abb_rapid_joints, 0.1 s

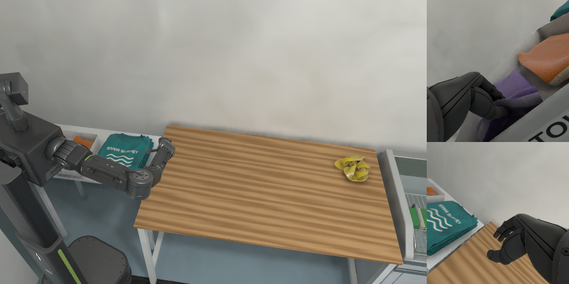R joints 11 85 -30 106 115 -29 -32, 469 -332 324, 9 25 -96, 85 48 21, 27, tips 12 20 104, 17 59 105, 3 59 105, -10 60 102, -23 61 92. L joints 5 66 -87 98 -54 -70 144, 281 401 54, 38 14 -91, -86 -31 -41, 9, tips 10 -22 105, 18 -42 106, 4 -43 107, -10 -39 102, -23 -40 92. Torso joints 928. Base. Camera -504 -1094 1651, 63 30 -72, 46 -89 3
T_ROB_R: MoveAbsJ [10.7,85.2,-29.8,106.1,114.5,-29.0,-31.7], vmax, fine, tool0;
T_ROB_R: g_MoveTo 26.7;
T_ROB_R: Set_thumb [12.4,19.8,104.5];
T_ROB_R: Set_index [17.4,59.1,105.5];
T_ROB_R: Set_middle [3.1,59.1,105.2];
T_ROB_R: Set_ring [-10.4,59.5,102.3];
T_ROB_R: Set_little [-23.1,61.1,91.6];
T_ROB_L: MoveAbsJ [5.1,65.7,-87.0,98.3,-53.6,-70.3,143.5], vmax, fine, tool0;
T_ROB_L: g_MoveTo 8.6;
T_ROB_L: Set_thumb [10.3,-21.5,105.5];
T_ROB_L: Set_index [18.3,-42.1,105.5];
T_ROB_L: Set_middle [3.7,-43.4,106.5];
T_ROB_L: Set_ring [-10.4,-39.0,102.1];
T_ROB_L: Set_little [-22.8,-39.5,92.1];
Set_torso [928.4];
Set_base [0.0,0.0,0.0];

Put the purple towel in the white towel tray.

T_ROB_R: MoveAbsJ [10.7,85.2,-29.8,106.1,114.6,-29.1,-31.7], vmax, fine, tool0;
T_ROB_R: g_MoveTo 26.8;
T_ROB_R: Set_thumb [12.5,19.4,104.4];
T_ROB_R: Set_index [17.5,59.4,105.1];
T_ROB_R: Set_middle [3.3,59.9,104.7];
T_ROB_R: Set_ring [-10.0,59.5,102.6];
T_ROB_R: Set_little [-23.9,60.3,92.2];
T_ROB_L: MoveAbsJ [5.2,66.1,-87.0,99.2,-52.9,-69.9,142.8], vmax, fine, tool0;
T_ROB_L: g_MoveTo 6.5;
T_ROB_L: Set_thumb [12.2,-23.5,104.5];
T_ROB_L: Set_index [18.3,-50.1,106.5];
T_ROB_L: Set_middle [2.7,-50.4,106.5];
T_ROB_L: Set_ring [-11.4,-46.0,103.1];
T_ROB_L: Set_little [-24.8,-48.5,93.1];
Set_base [0.0,0.1,0.0];
